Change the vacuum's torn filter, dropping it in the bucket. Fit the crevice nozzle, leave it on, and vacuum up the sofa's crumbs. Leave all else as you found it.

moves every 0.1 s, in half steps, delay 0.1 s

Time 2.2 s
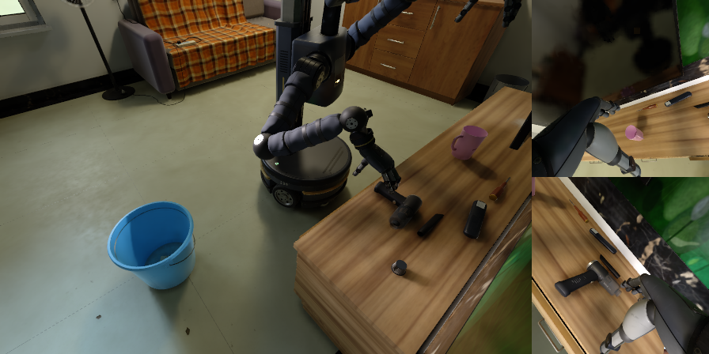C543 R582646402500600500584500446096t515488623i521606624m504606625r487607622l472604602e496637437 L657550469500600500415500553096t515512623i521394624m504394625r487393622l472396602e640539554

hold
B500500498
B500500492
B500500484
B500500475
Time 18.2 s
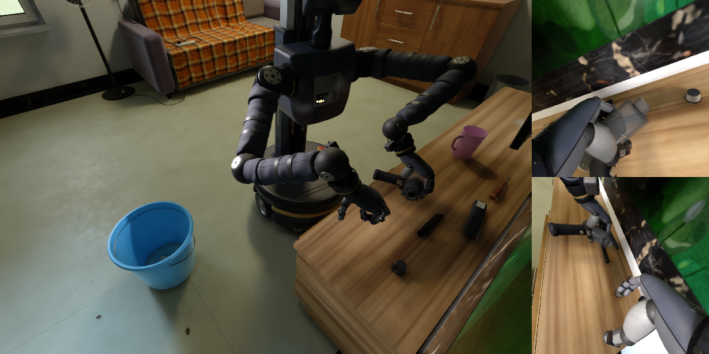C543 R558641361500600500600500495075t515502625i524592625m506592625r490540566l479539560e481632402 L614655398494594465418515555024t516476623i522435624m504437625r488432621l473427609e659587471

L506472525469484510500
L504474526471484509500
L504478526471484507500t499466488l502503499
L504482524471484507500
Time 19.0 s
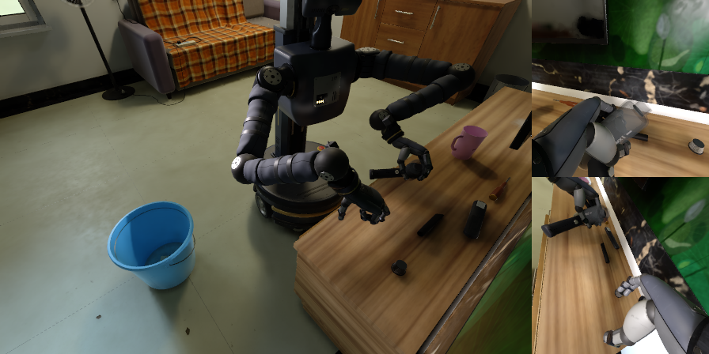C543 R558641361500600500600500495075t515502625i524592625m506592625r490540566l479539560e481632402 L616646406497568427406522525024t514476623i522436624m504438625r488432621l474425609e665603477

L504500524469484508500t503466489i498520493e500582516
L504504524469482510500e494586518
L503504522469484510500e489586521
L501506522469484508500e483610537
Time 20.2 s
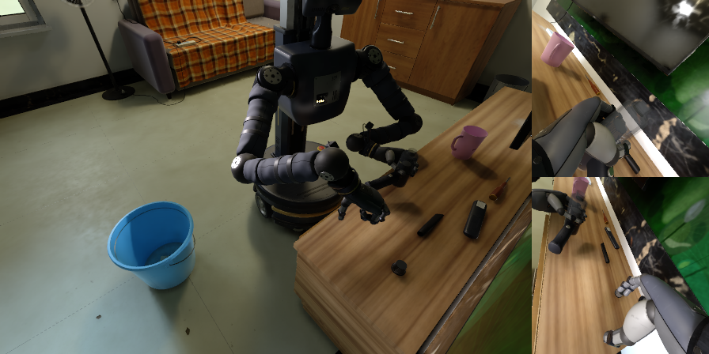C543 R558641361500600500600500495075t515502625i524592625m506592625r490540566l479539560e481632402 L619652419521510403402506480024t514476623i520436624m505439625r488433621l473426609e652654498

L500498500
hold
Lt505466489m500508496
L500500500
hold
L500500500
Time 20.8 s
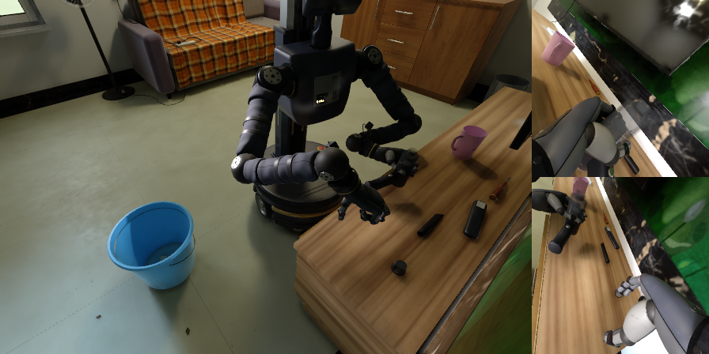C543 R558641361500600500600500495075t515502625i524592625m506592625r490540566l479539560e481632402 L619652419520511403402506480024t515476623i520436624m504439625r488433621l473427609e653654498

hold
hold
L501516496495498503500e487520514
L502530491489496505500e468544535
L502530493488496503500e463548542
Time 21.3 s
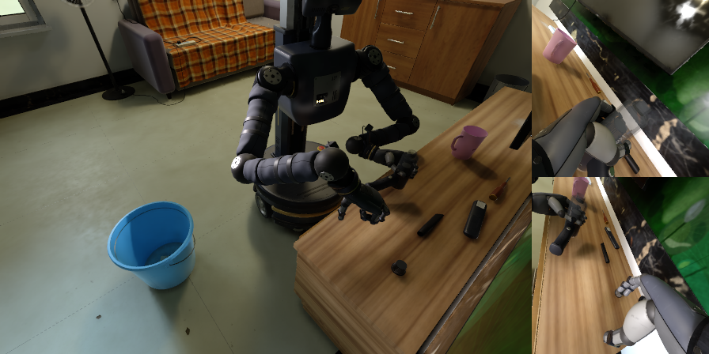C543 R558641361500600500600500495075t515502625i524592625m506592625r490540566l479539560e481632402 L620656417522507403402504478024t515476623i520436624m504439625r488433621l473427609e649659501

L501522498e472536536
L500518502e480524528
L500516502t503474493i500516495m500506497r500505499l500503500e485516522
Lt501491498i500505499m500502499r500502500l500501500
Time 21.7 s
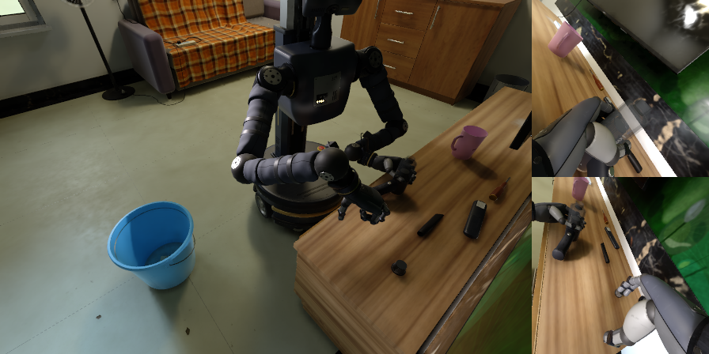C543 R558641361500600500600500495075t515502625i524592625m506592625r490540566l479539560e481632402 L620660417523504403403503478024t515476623i520436624m504439625r488433621l473427609e644665508

L500502500t500501500i500499500m500499500r500499500l500499500
Lt500502500i500498500m500498500r500497500l500498500
Lt500502500i500497500m500497500r500496500l500496500
Lt500503500i500497500m500496500r500495500l500495500
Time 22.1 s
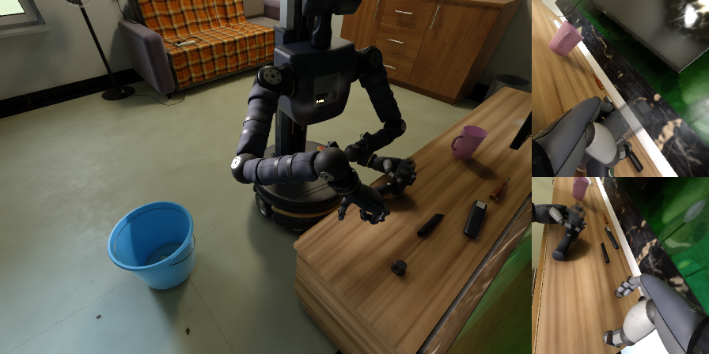C543 R558641361500600500600500495075t515502625i524592625m506592625r490540566l479539560e481632402 L620660417523504403403503478030t515479623i520433624m504436625r488431621l473425609e644665508

Lt500513501i500486501m500481500r500487500l500489500
Lt500523501i500478501m500474500r500480500l500487500
Lt500519501i500478501m500476500r500481500l500488499
Lt500509500i501487500r500487500l500491498
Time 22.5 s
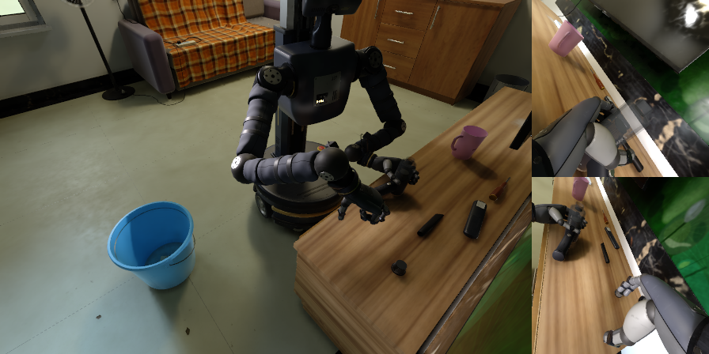C543 R558641361500600500600500495075t515502625i524592625m506592625r490540566l479539560e481632402 L620661417523505403403503478071t515498624i520412626m504412625r488412622l473409609e644665508

hold
Lm500498500
Li500499500
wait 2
R528488528500502500500 L501498504504512499500e513498526
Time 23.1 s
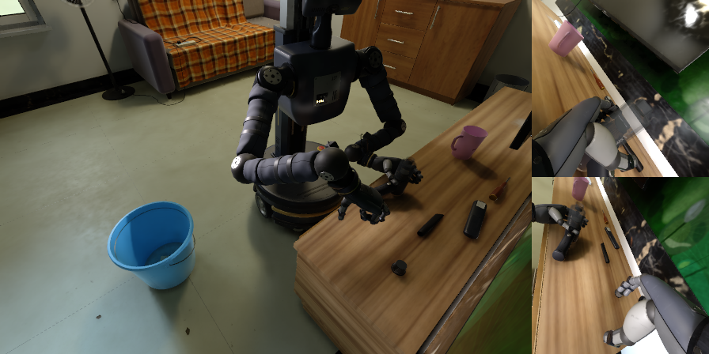C543 R558641361500600500600500495075t515502625i524592625m506592625r490540566l479539560e481632402 L620661417523505403403503478078t515500624i521407626m504407625r487406622l473405607e644665508

R556476558500504500500 L501496506508526500500e527494549
R569470569500504500500 L502496510511530501500e533488556
R567472568500506500500 L502494508511530501500e533484556
R567476568500506500500 L501494506510530499500e532480554
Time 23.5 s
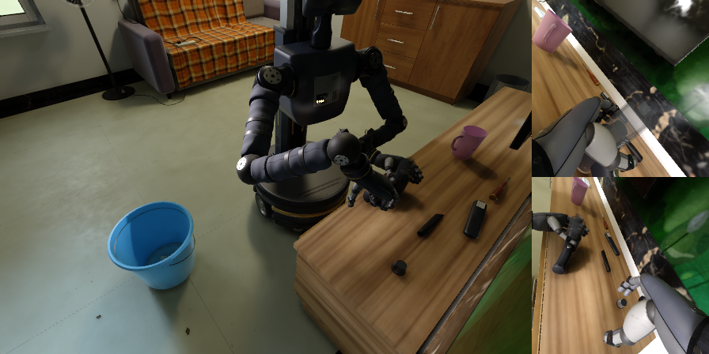C543 R570636373500600500600500492075t515502625i524592625m506592625r490540566l479539560e489632400 L620660418505511401400503496078t515500624i521407626m504407625r487406622l473405607e650663519

R567476570500504500500 L502496508510532499500e534476551
R567480570502504500500 L502496508510532499500e533472549
R567484568501506498500 L501496506510530499500e530472544
R567488568500506498500 L501498506510528499500e527470541
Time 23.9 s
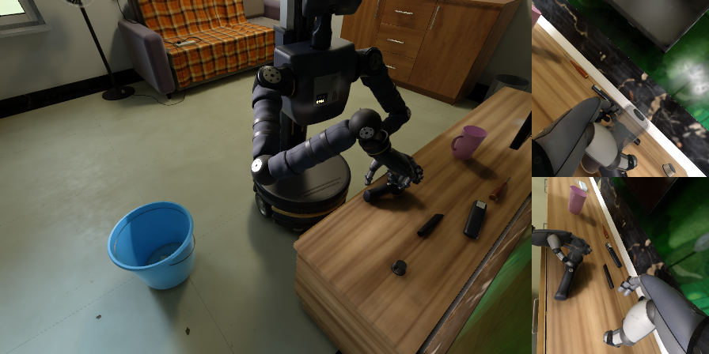C543 R585631388500600500599500488075t515502625i524592625m506592625r490540566l479539560e501632399 L619659420481519404402503520078t515500624i521407626m504407625r487406622l473405607e657657530

R567490568500506500500 L501500506512528499500e525468535
R567496570500506500500 L503506505516526498500e524470529
R569502569500504500500 L503514503517522496500e522472521
R569504569500504500500 L502518501519520493500e523470509
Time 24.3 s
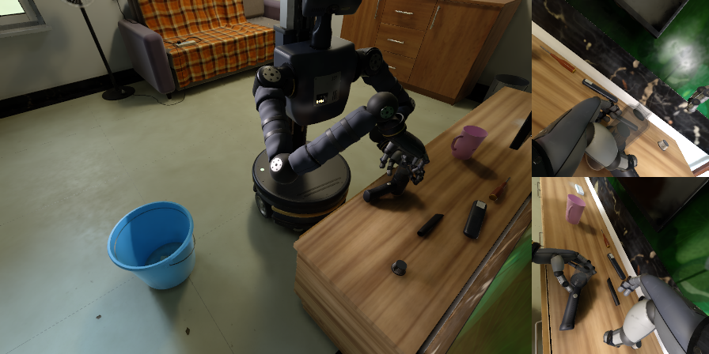C543 R600630403500600500599500483075t515502625i524592625m506592625r490540566l479539560e516631401 L619661421462529412408501540078t515500624i521407626m504407625r487406622l473405607e662651536

R568504572500506498500e555478507 L502524501520518489500
R568506572500506498500e547456497 L502530501524516488500
R562506565502506500500e550464504 L502530501524514488500
R538504538 L502520501515508492500
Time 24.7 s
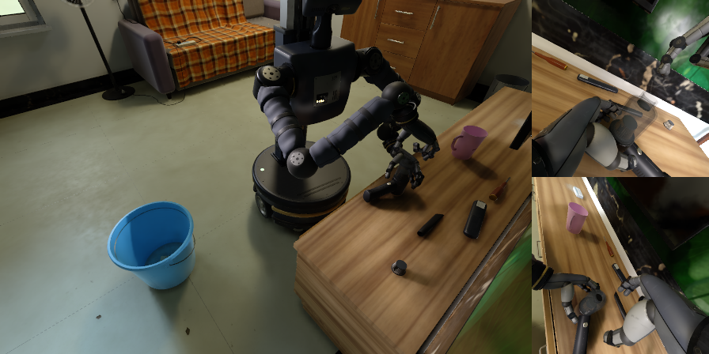C543 R615631419500600500598500479075t515502625i524592625m506592625r490540566l479539560e528624402 L619667422454546424414500552078t515500624i521407626m504407625r487406622l473405607e667644535

R513500511
hold
Lt500494500i500504500m500504500r500504500l500504501
Lt500493500m500505500r500505500l500504502
